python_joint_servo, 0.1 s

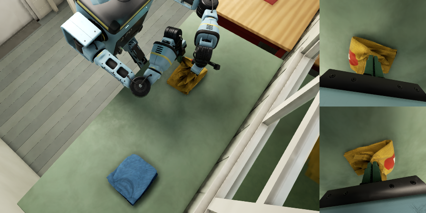R joints 94 5 -80 109 62 -101 99, 389 67 125, 20 9 -98, 1 100 9, 3. L joints 104 15 -82 82 -99 100 66, 518 61 124, -6 9 -99, -1 -100 -9, 2. Torso joints 433. Base. Camera 750 -549 1180, -24 28 -93, 80 61 -3
right.servo_j([1.648, 0.091, -1.390, 1.906, 1.076, -1.755, 1.725])
right.gripper.move(0.003)
left.servo_j([1.812, 0.262, -1.431, 1.436, -1.730, 1.754, 1.153])
left.gripper.move(0.002)
torso.move(0.433)
base.move(0.000, 0.000, 0.000)

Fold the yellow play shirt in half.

right.servo_j([1.627, 0.132, -1.386, 1.944, 1.059, -1.726, 1.722])
left.servo_j([1.817, 0.222, -1.452, 1.405, -1.744, 1.770, 1.165])
left.gripper.move(0.000)
